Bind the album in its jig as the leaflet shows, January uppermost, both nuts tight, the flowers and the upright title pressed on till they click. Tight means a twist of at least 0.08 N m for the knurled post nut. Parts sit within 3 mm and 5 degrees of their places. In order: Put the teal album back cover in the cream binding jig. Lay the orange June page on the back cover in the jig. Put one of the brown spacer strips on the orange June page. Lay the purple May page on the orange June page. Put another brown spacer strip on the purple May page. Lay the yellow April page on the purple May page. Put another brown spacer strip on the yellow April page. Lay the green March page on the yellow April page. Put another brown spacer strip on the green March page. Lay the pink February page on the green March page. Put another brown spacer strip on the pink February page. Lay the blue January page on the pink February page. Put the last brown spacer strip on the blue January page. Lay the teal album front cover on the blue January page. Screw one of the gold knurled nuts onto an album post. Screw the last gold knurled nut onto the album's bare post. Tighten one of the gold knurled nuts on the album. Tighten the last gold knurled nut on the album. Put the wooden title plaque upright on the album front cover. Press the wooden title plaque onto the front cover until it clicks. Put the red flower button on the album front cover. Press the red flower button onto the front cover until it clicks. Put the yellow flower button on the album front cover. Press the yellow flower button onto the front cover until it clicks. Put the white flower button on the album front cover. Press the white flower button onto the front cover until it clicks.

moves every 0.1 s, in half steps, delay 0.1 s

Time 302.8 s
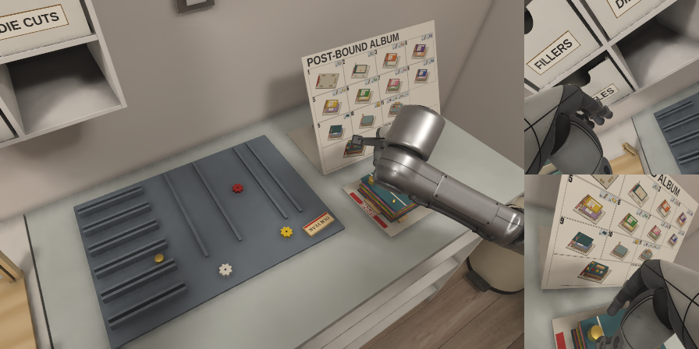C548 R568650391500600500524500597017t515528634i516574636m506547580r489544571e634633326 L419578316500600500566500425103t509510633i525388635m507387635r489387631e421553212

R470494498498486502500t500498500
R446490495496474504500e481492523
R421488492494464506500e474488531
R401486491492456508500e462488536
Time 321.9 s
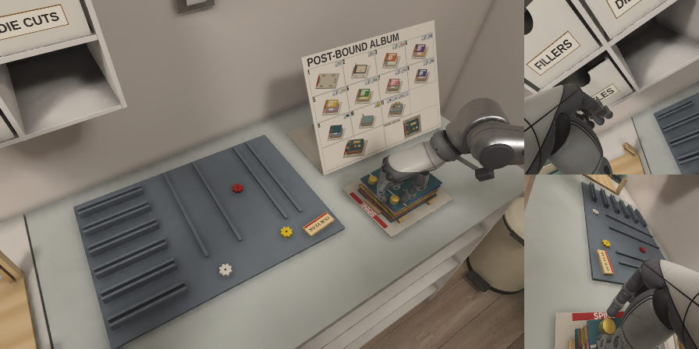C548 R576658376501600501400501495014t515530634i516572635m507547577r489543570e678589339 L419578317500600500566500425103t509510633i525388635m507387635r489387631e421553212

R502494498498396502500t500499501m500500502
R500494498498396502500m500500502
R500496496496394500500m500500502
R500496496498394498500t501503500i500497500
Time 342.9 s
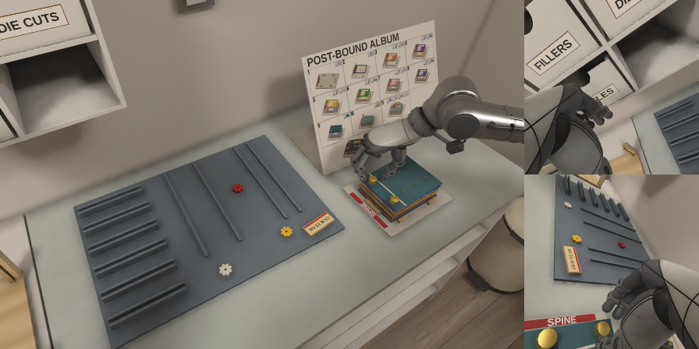C548 R567655391500600500401500511031t515527634i526574636m507574635r489543571e668595346 L419578317500600500566500425103t509510633i525388635m507387635r489387631e421553212

R502512498
R502508498
hold
R500500498
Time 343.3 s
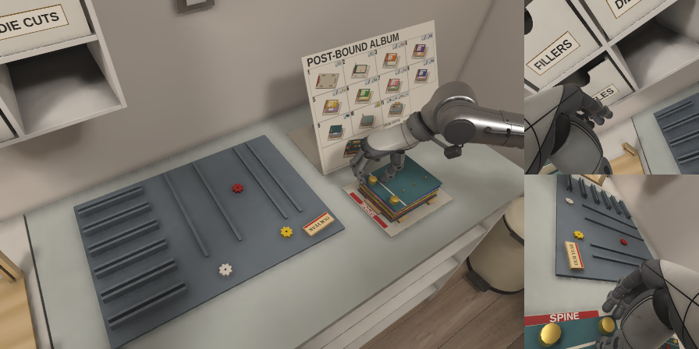C548 R568658391500600500401500511031t515527634i526574636m507574635r489543571e667596345 L419578317500600500566500425103t509510633i525388635m507387635r489387631e421553212

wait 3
R500500498
Rt500501500i500498500m500498500
R500502498t501505500i500494500m500495500
hold
Ri500494500m500495500
Rt501506500i500494500m500495500
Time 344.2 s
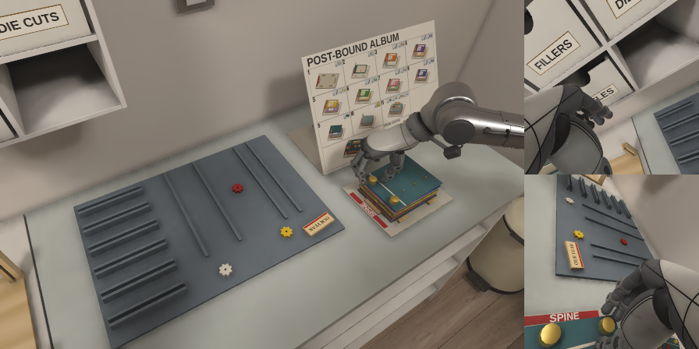C548 R568658391500600500401500511026t515528634i526569636m507570635r489543571e667597345 L419578316500600500566500425103t509510633i525388635m507387635r489387631e421553212

R500504498i500494500m500495500
Rt501506500i500494500m500495500
R500502498t501508500i500499500m500495500
Rt502509499m500500499
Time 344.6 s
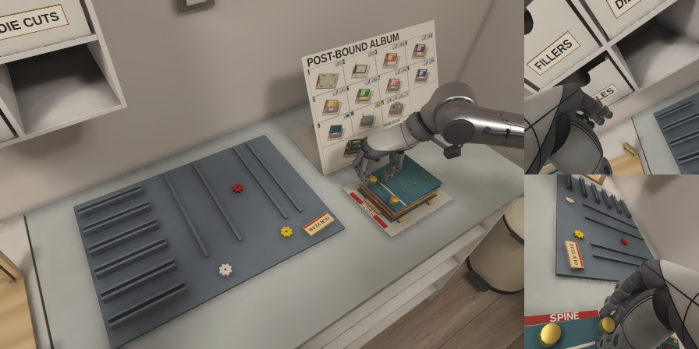C548 R568658391501600500401501511019t515529635i526564636m507564636r489543571e667596345 L419578316500600500566500425103t509510633i525388635m507387635r489387631e421553212

Rt502510499m500501499
Rt502510499
Rt501507499
Rt502518494i498489496m500492497r500500498
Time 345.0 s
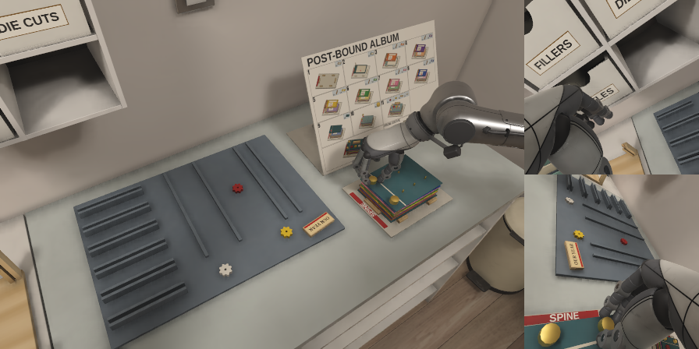C548 R568657391501600500401501511014t516534636i526564636m507565635r489543571e667596345 L419578316500600500566500425103t509510633i525388635m507387635r489387631e421553212

Rt504533486i496481493m499485493r500500497
Rt506544477i495476489m498480489r500500497
Rt506543477m499482490r500500497
R500500496500508502500t506543478i494478490m497481490r500500497
R500502494500540502500t506542478i491481491m494479489r500500497
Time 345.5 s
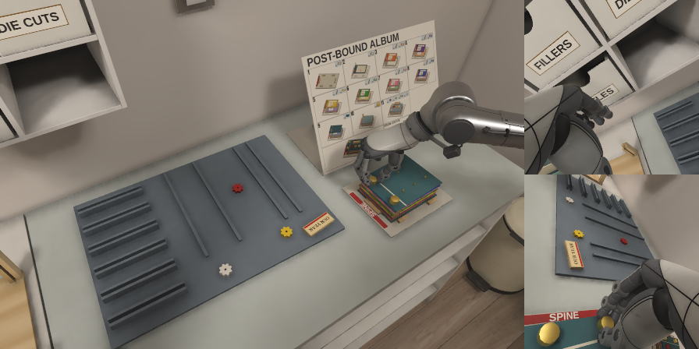C548 R568658391501600500401501511008t516537634i530560635m511563635r489543568e667596346 L419578317500600500566500425103t509510633i525388635m507387635r489387631e421553212

R498502494502574502500t506542478r500501497
R498502494502590500500t506542478i492478490m501490494r500501497
R496502498502596500500t506541478m501500500r500501497
R496502500502596500500t505540478r500501497
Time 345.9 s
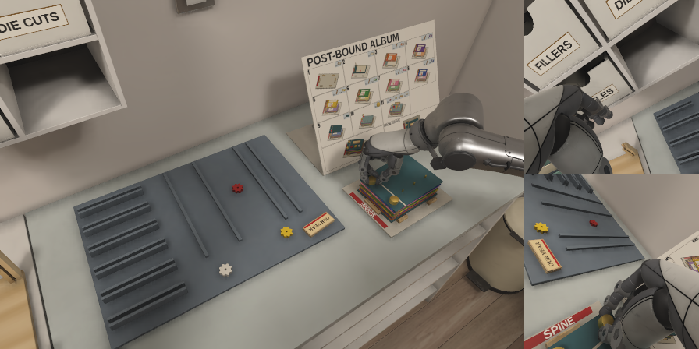C548 R568658391500600500416501554002t517540634i526565636m505551629r489544564e666610334 L419578316500600500566500425103t509510633i525388635m507387635r489387631e421553212

R496504500502596500500t505540479i496471488m500500501
R496504498502596498500t505540479i498467485r500501499
R496504498500590498500t504531486i498479492m500495497
R494502498500556498500t501511497i496493498m500499499
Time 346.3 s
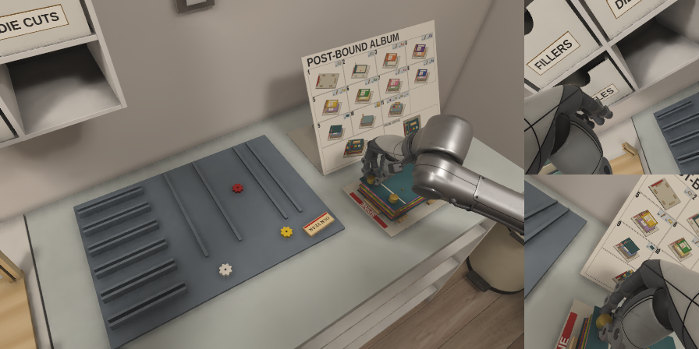C548 R569657391499600500472499596002t517540634i527566637m506551630r489546561e648630321 L419578316500600500566500424103t509510633i525388635m507387635r489387631e421553212

R494502498500520498500t500499500i497501500m500502500r500499500
Ri497501500m500504501
Rt500499500i497501500
Ri498501499m500505502
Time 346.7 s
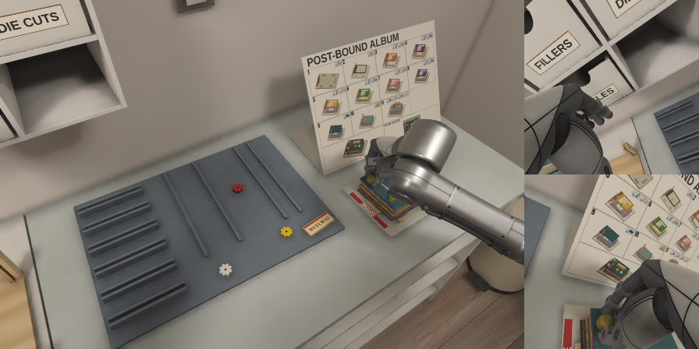C548 R568657391500600500497500600005t516537634i525568637m506549627r489545561e639635318 L419578316500600500566500424103t509510633i525388635m507387635r489387631e421553212

Rt500498499i499503499m500508503
Rt500497499i498503499m501510503
Rm501511504
Rt499497500i499501500m501511505
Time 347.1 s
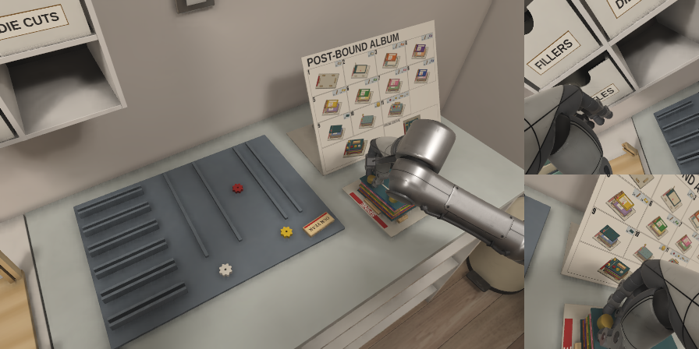C548 R568658391500600500497500600008t516537633i522571636m506550626r489545561e639635319 L419578316500600500566500425103t509510633i525388635m507387635r489387631e421553212

Rt500498502i504494500m501516510r500499511
Rt500503500i504495499m501512509r500499510
Rt501515495i502490496m501507506r500500505
Rt500498501i501495499m501516509r500500502
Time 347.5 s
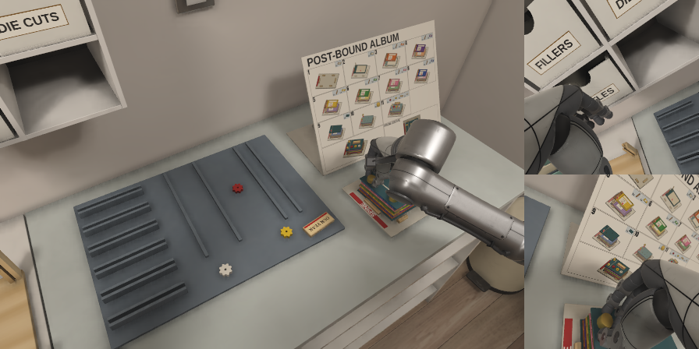C548 R568657391500600500497500600007t516537634i525570637m506552628r489544569e639635319 L419578316500600500566500425103t509510633i525388635m507387635r489387631e421553212

R500500500500500500500i500495499m501519509
Rt499495502i499494500m501523511
Rt500498501i499493499m501523510
Rt500501500i500497499m500503501
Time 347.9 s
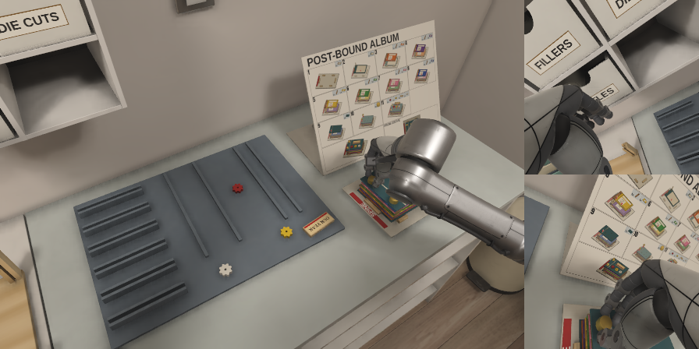C548 R568657391501600500497500600017t516534635i526566636m507568636r489544571e639635319 L419578316500600500566500425103t509510633i525388635m507387635r489387631e421553212

Rm500499499
Rt501503499m500497499
Ri499499500m500496499
R502498498m500497499
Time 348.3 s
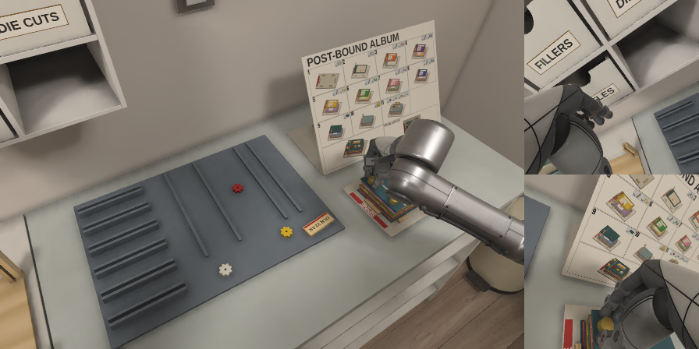C548 R568657391501600500497500600017t516534635i526565635m507570637r489544571e639635319 L418578316500600500566500425103t509510633i525388635m507387635r489387631e421553212

Rt500499499i499503500m500501499
Rt499495499i499507499m500505499
Rt499492499i499509499m500507500
Rt499494500i500506500m500505500
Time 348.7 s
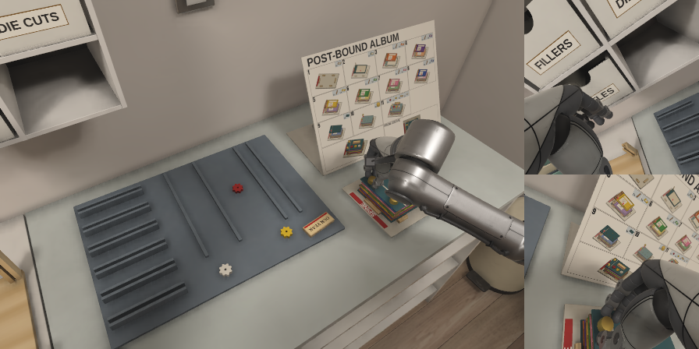C548 R568657391501600500497500600020t516533634i525568635m507569635r489544571e639635319 L418578316500600500566500425103t509510633i525388635m507387635r489387631e421553212

hold
Ri501500501
R500496500
R498492500t500501500
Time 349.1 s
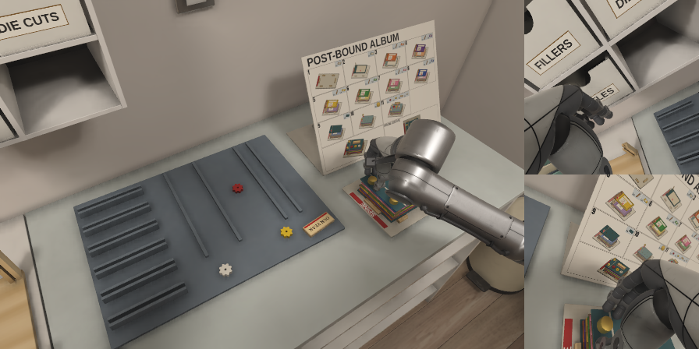C548 R568657391501600500497500600032t515527634i525574636m507574635r489544571e639635319 L419578316500600500566500425103t509510633i525388635m507387635r489387631e421553212

R500486498500492500500
R504478492500480500500
R509478485500460502500
R515486479500434502500
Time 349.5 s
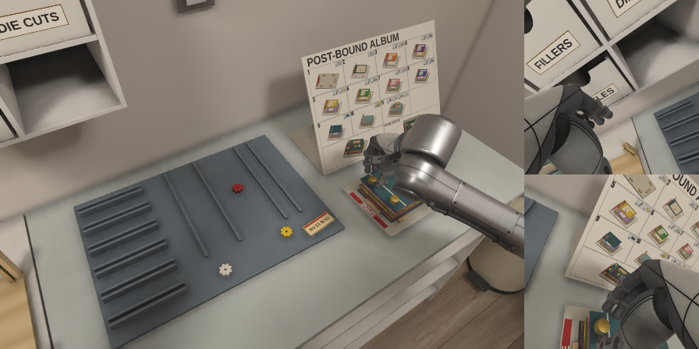C548 R568654390501600500486500599031t515527634i526574636m507574635r489544571e641634320 L418578317500600500566500424103t509510633i525388635m507387635r489387631e421553212

R519492475500418500500
R520494471500410500500
R520496469498406502500
R520496469498406502500
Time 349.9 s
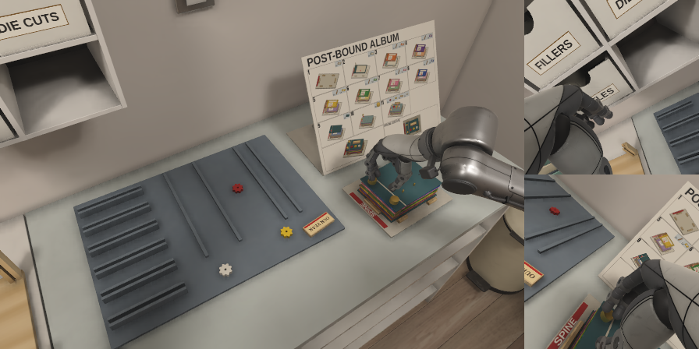C548 R572653384502600501431500572031t515527634i526574636m507574635r489544571e662621323 L419578316500600500566500425103t509510633i525388635m507387635r489387631e421553212

R518496471498408502500
R518496471496412502500
R517494477496428502500
R511494483498448502500
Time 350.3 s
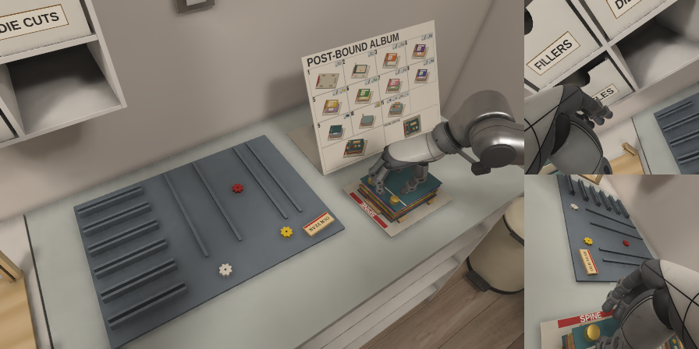C548 R576653378501600501401501513030t515527634i526574636m507574635r489544571e677595336 L419578317500600500566500425103t509510633i525388635m507387635r489387631e421553212

R507496490498468502500
hold
hold
hold
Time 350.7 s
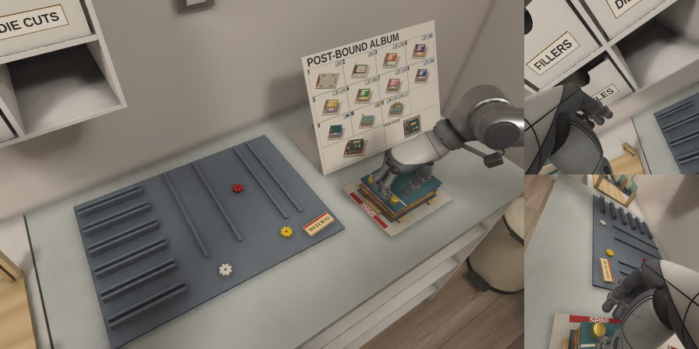C548 R577652376500600501400500493030t515527634i526574636m507574635r489544571e678585341 L419578317500600500566500425103t509510633i525388635m507387635r489387631e421553212

R500502498
R500506498
R502510498
R502512496
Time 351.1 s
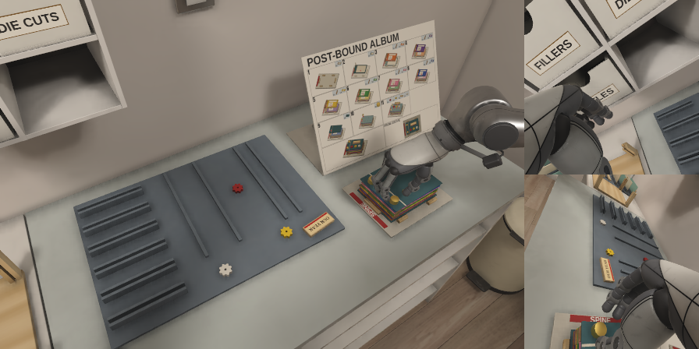C548 R577653376500600500400500493030t515527634i526574636m507574635r489544571e678585341 L419578317500600500566500425103t509510633i525388635m507387635r489387631e421553212

R502514496
R502516496
R500512496
R500506498500500500500
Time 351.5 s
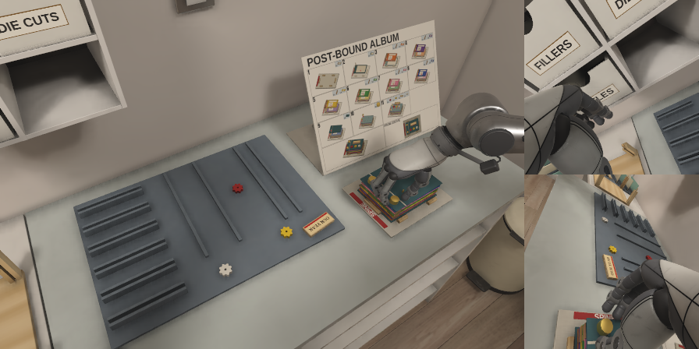C548 R577657376500600500400500494030t515527634i526574636m507574635r489544571e678587341 L419578317500600500566500425103t509510633i525388635m507387635r489387631e421553212

hold
hold
R502498498
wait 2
R500500498
R500502498t500501500i500497500m500498500
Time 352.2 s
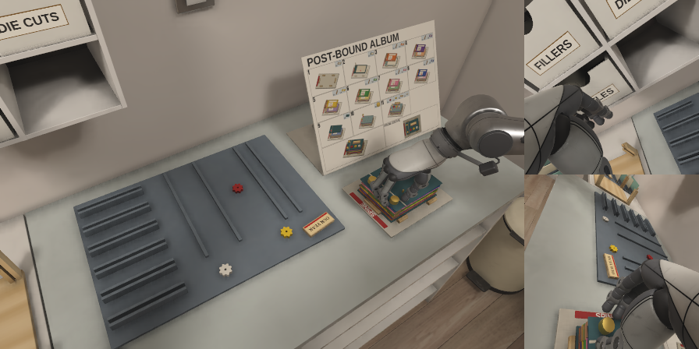C548 R577658376500600500400500494030t515527634i526574636m507574635r489544571e677588340 L419578317500600500566500425103t509510633i525388635m507387635r489387631e421553212

Rt501504500i500494500m500495500
Ri500494500
R500502498t501504500i500494500m500495500
R500504498t501504500i500494500m500495500
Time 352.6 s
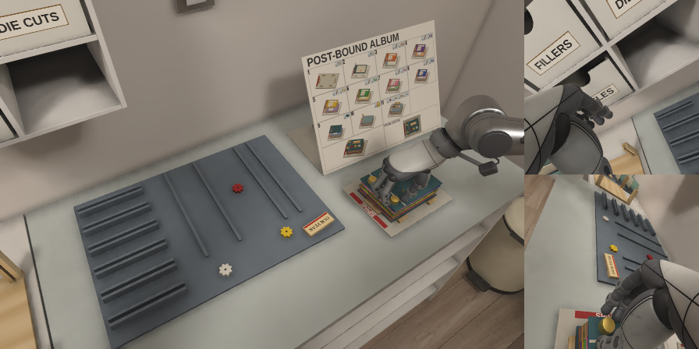C548 R577658376500600500400500494024t515529634i526569636m507570635r489544571e677588340 L419578316500600500566500425103t509510633i525388635m507387635r489387631e421553212

Rt501505500i500494500m500495500
Ri500493500m500495500
R500502498t501506500i500498499m500495500
Rt501507500m500495500
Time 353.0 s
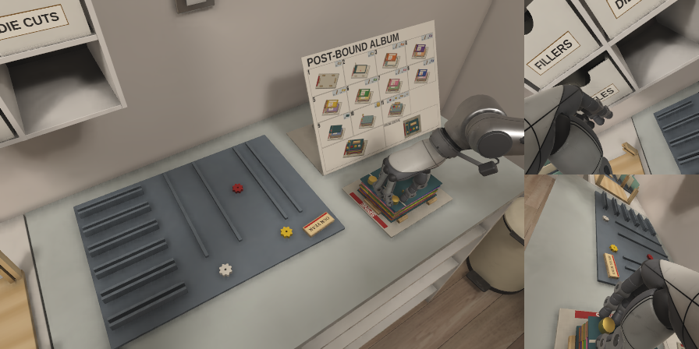C548 R577658376500600500400500494018t515530635i526563637m507564635r489544571e677588341 L419578316500600500566500425103t509510633i525388635m507387635r489387631e421553212

Rt501508500m500500499
Rt502509499m500501499
R502504498t501508499
Rt502520494i498492497m499490496r500500499
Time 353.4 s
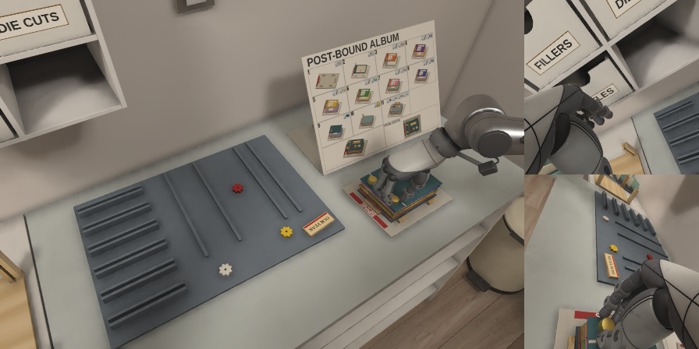C548 R577658376501600500400501494014t516533636i526563636m507564635r489544571e677588341 L419578316500600500566500425103t509510633i525388635m507387635r489387631e421553212

Rt504534486i496484494m499482492r500500497
Rt506544477i495477490m499477488
R500502498t506543478m499479489r500500497
R500502498500506502500t505542478r500500497
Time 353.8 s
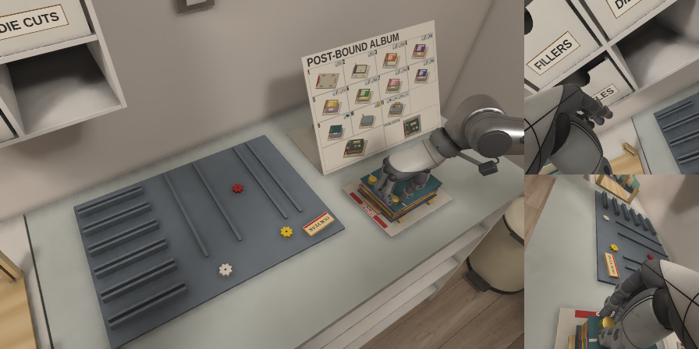C548 R577658376501600500400501493009t516537635i525562635m506561635r489544569e677588341 L419578317500600500566500425103t509510633i525388635m507387635r489387631e421553212

R500502496500540502500t505541478r500500497
R498502496500576502500t505541478r500500497
R498502496500592502500t505541478r500501497
R498502498502596502500t504541478r500501497
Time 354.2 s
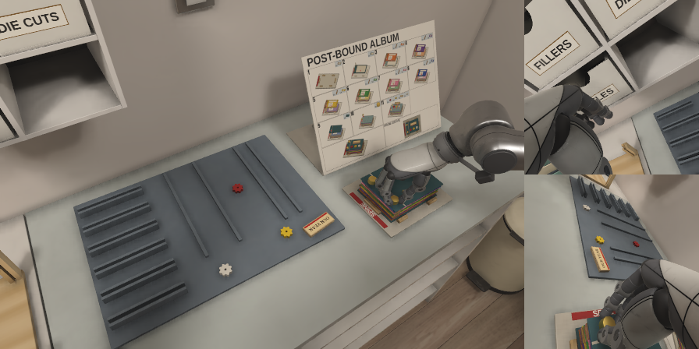C548 R577658376500600499402501522008t516537634i525562635m505560635r489544565e679595333 L419578317500600500566500424103t509510633i525388635m507387635r489387631e421553212

R498502498502596500500t504541479r500501497
R498502498502596500500t504541479m500482490r500501498
R498504498502596498500t504541479
R498504498500590498500t502532486i497483493m499485492
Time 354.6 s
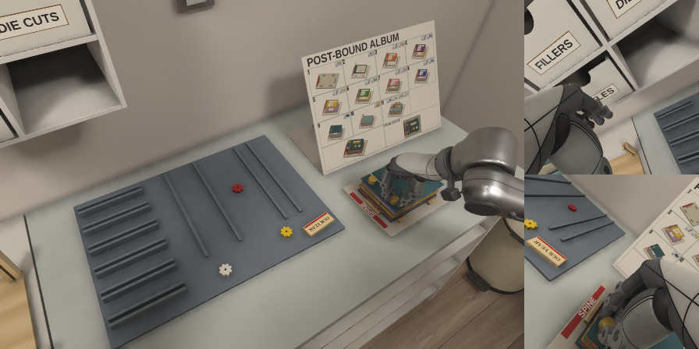C548 R577658376499600499441500580008t516537634i525562635m507560635r489545561e668622312 L419578316500600500566500425103t509510633i525388635m507387635r489387631e421553212

R498504494500558500500t501513496i498494498m496493497
Rt500501500i499500500m497499500
Ri499501500m498500500
R498504496t500500499m499500500
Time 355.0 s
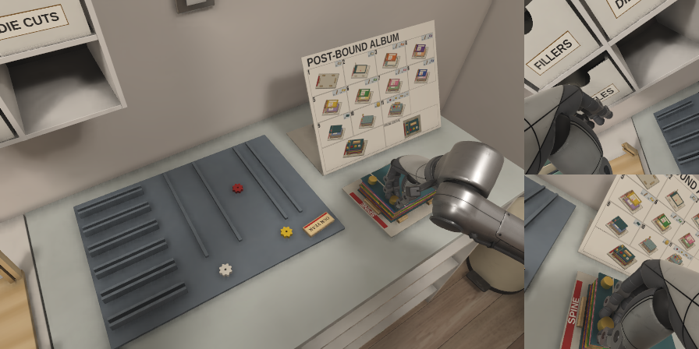C548 R577658376499600500479500598011t516535635i526563636m506561635r489545561e653634304 L419578317500600500566500424103t509510633i525388635m507387635r489387631e421553212

Rt500500499i500500499m499500499
R498504498t500499499i500502499m500502499
Rt500499500
Rt500499500i500502500m500502500
